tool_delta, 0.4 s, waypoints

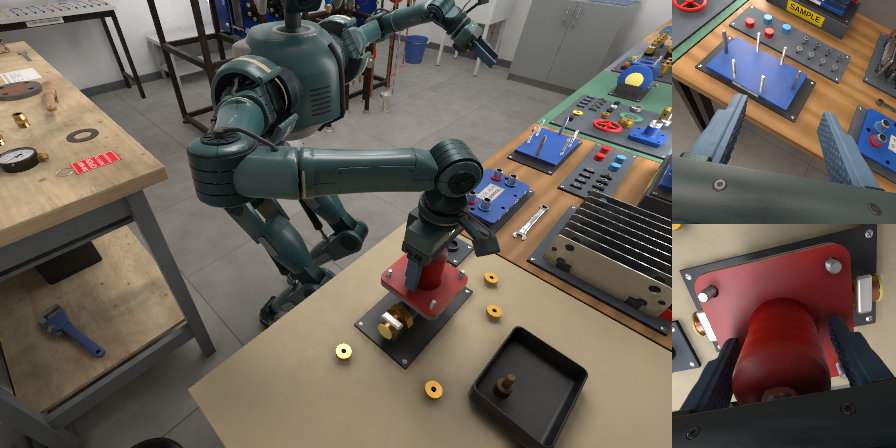R 160 458 390, 1 100 1, -70 1 -71, 72. L 458 308 1065, 76 55 -35, -42 1 -91, 60. Base. Camera 1354, 1 67 74, 100 -1 0

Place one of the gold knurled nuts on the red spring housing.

R500501444500500490500 L500500500 B500500500
